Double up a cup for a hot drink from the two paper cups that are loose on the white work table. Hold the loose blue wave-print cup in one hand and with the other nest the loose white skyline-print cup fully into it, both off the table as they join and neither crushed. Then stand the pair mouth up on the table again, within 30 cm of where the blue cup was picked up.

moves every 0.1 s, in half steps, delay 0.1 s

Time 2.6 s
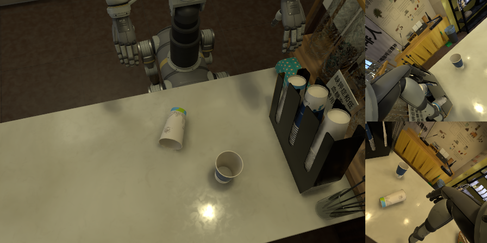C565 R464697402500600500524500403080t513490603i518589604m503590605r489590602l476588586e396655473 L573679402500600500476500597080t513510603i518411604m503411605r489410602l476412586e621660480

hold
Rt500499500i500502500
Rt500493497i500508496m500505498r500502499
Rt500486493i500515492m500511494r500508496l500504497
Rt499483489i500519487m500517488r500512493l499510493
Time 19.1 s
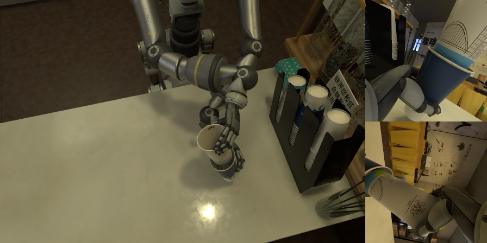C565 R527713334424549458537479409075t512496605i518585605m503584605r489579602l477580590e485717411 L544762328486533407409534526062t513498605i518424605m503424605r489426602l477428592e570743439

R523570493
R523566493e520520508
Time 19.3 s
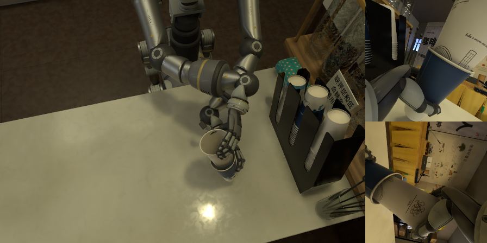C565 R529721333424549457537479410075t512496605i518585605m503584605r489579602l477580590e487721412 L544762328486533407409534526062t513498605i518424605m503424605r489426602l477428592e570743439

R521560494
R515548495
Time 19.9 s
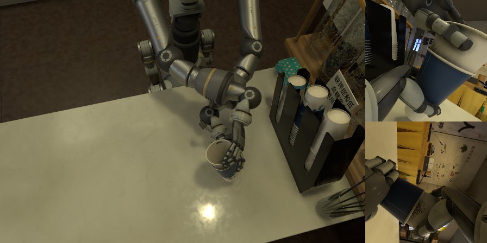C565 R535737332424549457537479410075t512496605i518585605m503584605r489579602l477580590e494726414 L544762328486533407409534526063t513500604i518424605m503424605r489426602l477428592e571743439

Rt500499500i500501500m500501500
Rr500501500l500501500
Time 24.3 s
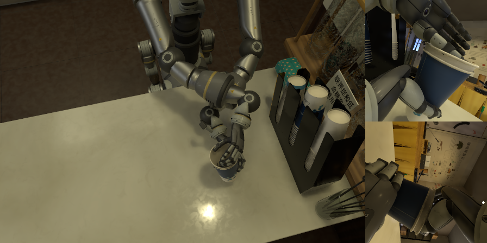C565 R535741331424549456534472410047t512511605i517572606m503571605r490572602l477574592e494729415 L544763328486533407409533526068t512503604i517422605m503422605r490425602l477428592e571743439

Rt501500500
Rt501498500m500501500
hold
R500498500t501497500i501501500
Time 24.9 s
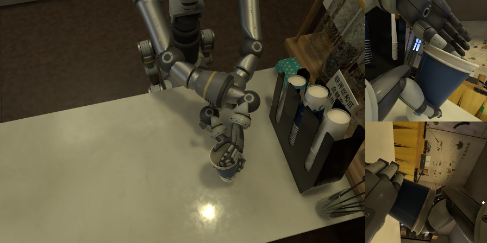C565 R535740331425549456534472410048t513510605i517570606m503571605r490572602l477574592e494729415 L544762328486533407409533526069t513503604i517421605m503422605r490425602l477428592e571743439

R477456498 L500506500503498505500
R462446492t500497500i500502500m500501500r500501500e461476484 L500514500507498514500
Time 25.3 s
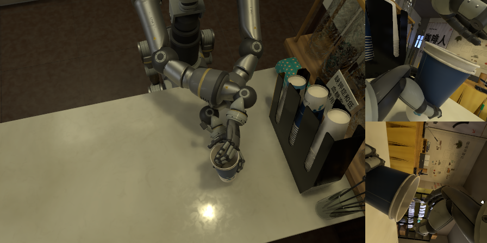C565 R526729329424549456534472410054t513506605i518573606m503573605r490574602l477574592e486724412 L543765328483536408406523527069t513503604i518422605m503422605r490425602l477428592e570744440

R427460465t500489500i500510500m500510500r500510500l500507497 L499528498512500528500t501491501m500502500r500501501
R427460465t500489499i500511499m500511500r500509500l500507497 L502530499510500524500
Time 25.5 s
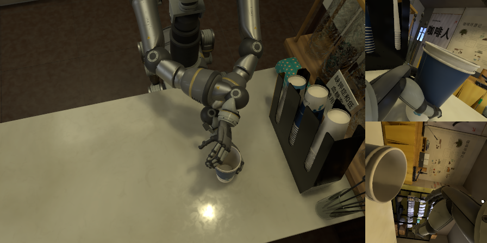C565 R520726326424549456534472410063t513502605i518577606m503577605r490578602l477578591e483723411 L543767328479538410405514528069t513503604i518422605m503422605r490425602l477428592e570744440

R427458465t500489498i500509498m500511499r500510500l499510495 L500528500506500513500
R429460466t500489496i500510496m500511497r500511498l499511494 L500524500r499500500
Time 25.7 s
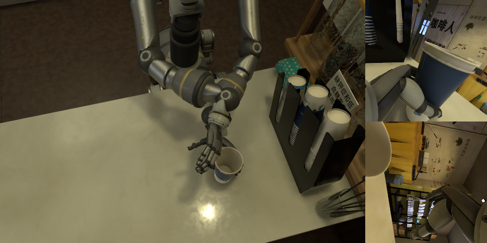C565 R510720321424549456534472410080t513493604i518586605m503586605r490585602l477583589e475721409 L543771328476539411404505528069t513503604i518421605m503422605r490424603l477428592e570745440

R441468471t500490496i500509496m500510497r500511496l499511493 L500518500
R455478477i500507497 L500512500501500502500
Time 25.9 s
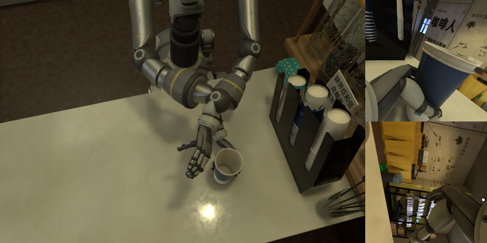C565 R505717318424549456534472410080t513488602i518590603m503591604r489591601l476587586e473720409 L543773328476539411404506528069t513503604i518421605m503422605r489424603l477428592e569746440

R477486489l500506496 L500506500
L500502500
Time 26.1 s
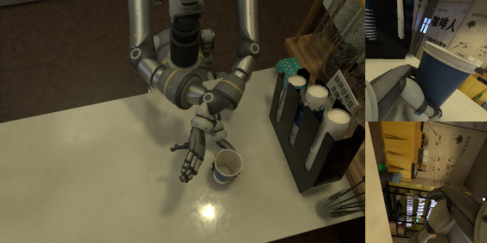C565 R500715316424549456534472410080t512484600i518595601m503595603r489596599l476592583e469718408 L543774328476539411404505528069t513503604i518421605m503422605r489424602l477428592e568746441

R500500500
Rl500500499
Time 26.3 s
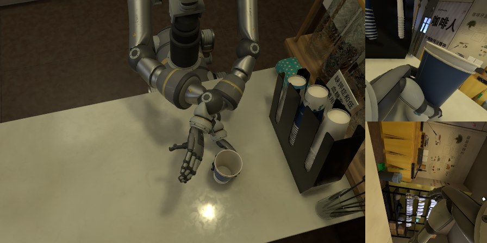C565 R500715316424549456534472410080t512483600i518595601m503596602r489596598l476594581e469718408 L543774328476539411404505528069t513503604i518421605m503422605r489424602l477428592e568746441

Rl500499500 Lt499493501i500504501m500502500
Lt500498500i500501500m500501500
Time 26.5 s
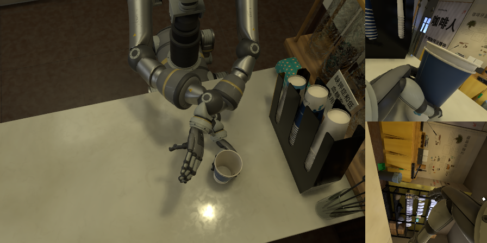C565 R500715316424549456534472410080t513483600i518595601m503596602r489596598l476593582e469718408 L543774328476539411404505528069t514503604i518421605m503422605r489424602l477428592e568746441

Lt500501500i499500500m500499500r500499500
Rl500500501 Li500499500l500499500
Lt500501500m500499500r500498500l500498500
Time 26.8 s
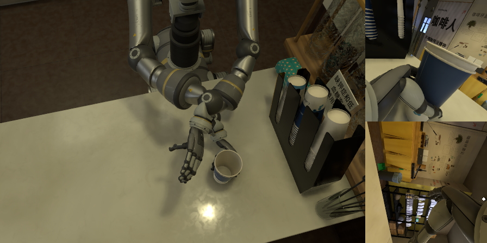C565 R500715316424549456534472410080t513483600i518595601m503596602r489596598l476593581e469718408 L543774328476539411404505528070t514504604i518421605m503422605r489424602l477428592e568746441

Li500499500m500499500r500498500l500498500
Lt500503500i500497500m500497500r500496500l500498500
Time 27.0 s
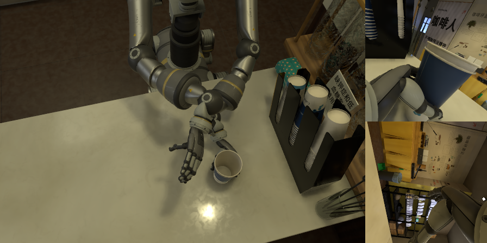C565 R500715316424549456534472410080t513483600i518595601m503596602r489596598l476594582e469718408 L543774328476539411404505528072t514505604i518419605m503421605r489423602l477426591e568746441

Lt500506499i500496500m500493500r500492500l500495499
Li500492499m500490500r500489500l500491496
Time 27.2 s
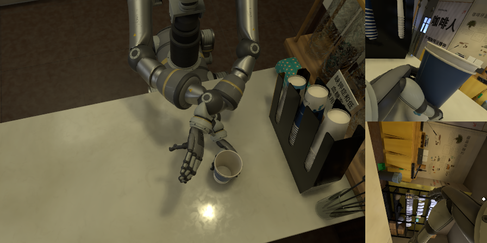C565 R500715316424549456534472410080t513483600i518595601m503596602r489596598l476593582e469718408 L543774328476539411404505528076t513507604i518418605m503419605r489420603l477425591e568746441

Ll500488494
Lt499501500
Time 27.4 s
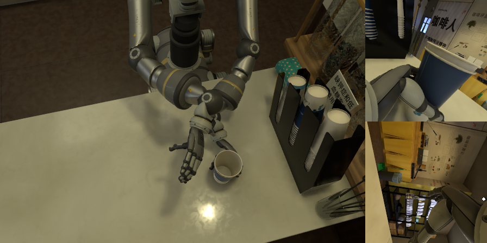C565 R500715316424549456534472410080t513483600i518595601m503596602r489596598l476593582e469718408 L543774328476539411404505528080t514511603i518411604m503411605r489411603l477419589e568746441

Lt499500500l500495497
Ll499496498
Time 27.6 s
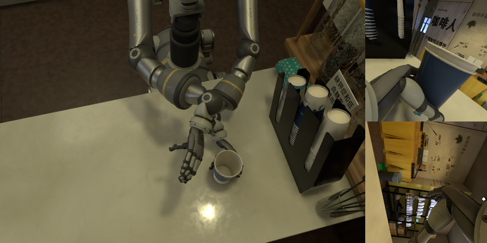C565 R500715316424549456534472410080t513483600i518595601m503596602r489596598l476593582e469718408 L543774328476539411404505528080t513511603i518411604m503410605r489410603l477415587e568746441

hold
hold
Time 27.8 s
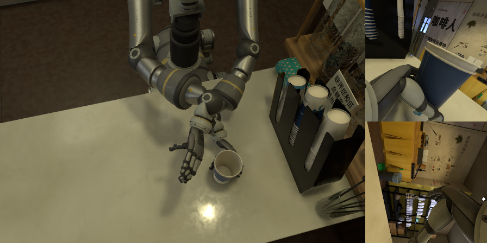C565 R500715316424549456534472410080t513483600i518595601m503596602r489596598l476593582e469718408 L543774328476539411404505528080t513511603i518411604m503410605r489410603l477414587e568746441

hold
hold
hold
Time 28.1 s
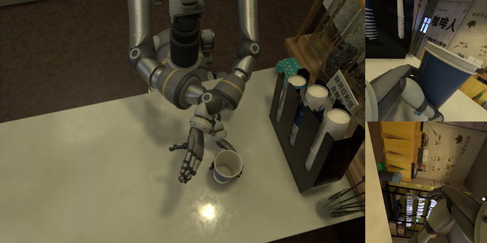C565 R500715316424549456534472410080t513483600i518595601m503596602r489596598l476593582e469718408 L543774328476539411404505528080t512511603i518411604m503410605r489410603l476412585e568746441

L501500502e506494499
L504502513
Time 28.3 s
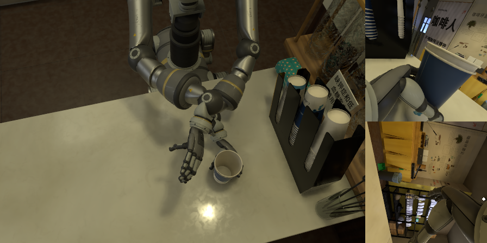C565 R500715316424549456534472410080t513483600i518595601m503596602r489596598l476593582e469718408 L543774328476539411404505528080t512511603i518411604m503410605r489410603l476412585e569746440

L510500529
L513500545
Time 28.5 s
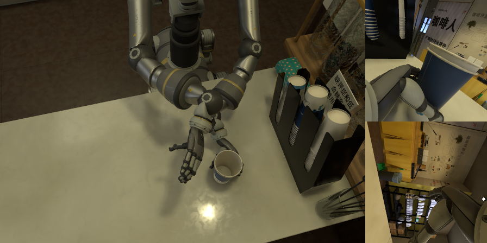C565 R500715316424549456534472410080t513483600i518595601m503596602r489596598l476593582e469718408 L544774330476539411404505528080t512511603i518411604m503410605r489410603l476412585e570746441

L515496553
L515478557
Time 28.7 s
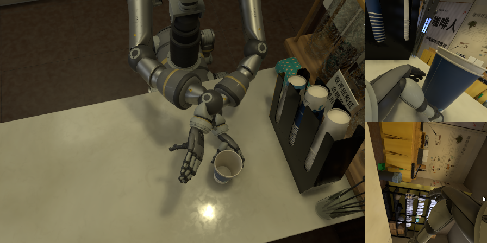C565 R500715316424549456534472410080t513483600i518595601m503596602r489596598l476593582e469718408 L545774335476539411404505528080t512511603i518411604m503410605r489410603l476412585e576749443

L515460557
L516444555
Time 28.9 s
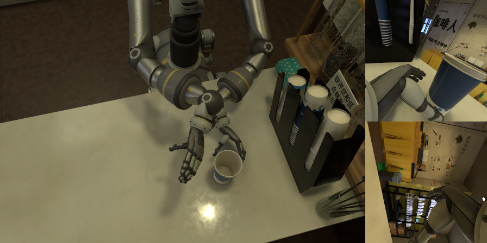C565 R500715316424549456534472410080t513483600i518595601m503596602r489596598l476593582e469718408 L547770343476539411404505528080t512511603i518411604m503410605r489410603l476412585e587751447

L513436549e546502522
L511444539
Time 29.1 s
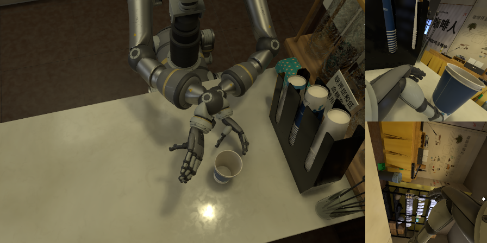C565 R500715316424549456534472410080t513483600i518595601m503596602r489596598l476593582e469718408 L549763349476539411404505528080t512511603i518411604m503410605r489410603l476412585e592751450

L508458530
L505476515
